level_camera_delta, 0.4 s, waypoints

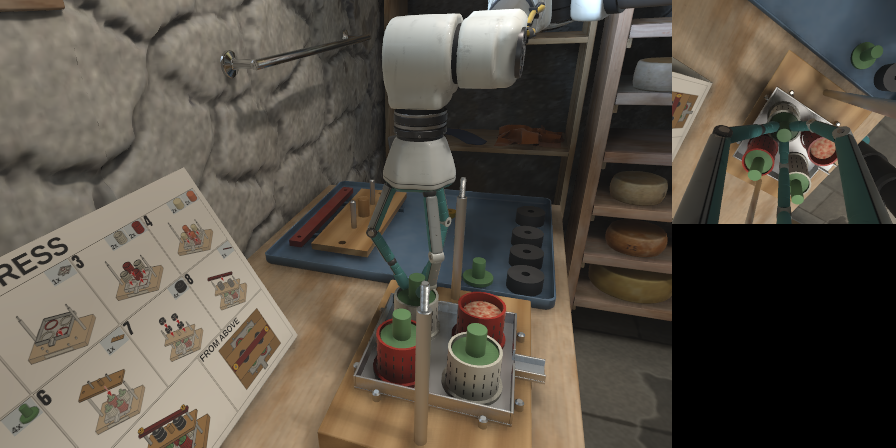R 89 340 509, 0 100 0, 95 0 -30, 17, tips 0 -14 199, 13 8 199, -13 8 199. Base. Camera 453, -3 43 90, 100 6 0

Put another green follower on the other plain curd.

R502501498500500500485t500509498i487493495m512493496 B500500500
